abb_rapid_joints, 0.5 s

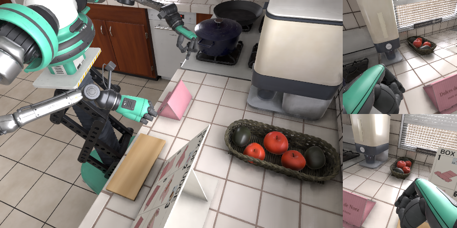R joints -44 74 20 143 24 -42 87, 382 -222 139, 25 43 -87, 96 -25 15, 0, tips 21 44 81, 17 48 124, 6 44 74, -10 40 66, -22 39 59. L joints 36 62 -48 115 66 -41 37, 472 130 137, -1 -48 -88, -96 25 -12, 0, tips 21 -44 80, 17 -47 124, 6 -44 75, -10 -40 66, -23 -39 60. Torso joints 389. Base. Camera 585 -765 723, -16 67 -72, 99 15 -8
T_ROB_R: MoveAbsJ [-43.6,73.7,19.6,142.5,24.1,-42.1,86.9], vmax, fine, tool0;
T_ROB_R: g_MoveTo 0.0;
T_ROB_R: Set_thumb [21.4,43.8,80.5];
T_ROB_R: Set_index [17.2,47.6,124.4];
T_ROB_R: Set_middle [6.2,43.6,74.1];
T_ROB_R: Set_ring [-10.2,40.0,66.3];
T_ROB_R: Set_little [-21.8,38.6,59.5];
T_ROB_L: MoveAbsJ [36.3,62.0,-47.6,115.1,65.6,-40.7,37.2], vmax, fine, tool0;
T_ROB_L: g_MoveTo 0.0;
T_ROB_L: Set_thumb [20.7,-44.3,80.1];
T_ROB_L: Set_index [17.2,-47.4,124.4];
T_ROB_L: Set_middle [6.1,-43.7,74.7];
T_ROB_L: Set_ring [-10.1,-40.3,65.7];
T_ROB_L: Set_little [-22.7,-38.7,59.6];
Set_torso [389.2];
Set_base [0.0,0.0,0.0];

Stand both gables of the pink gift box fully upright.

Stop;
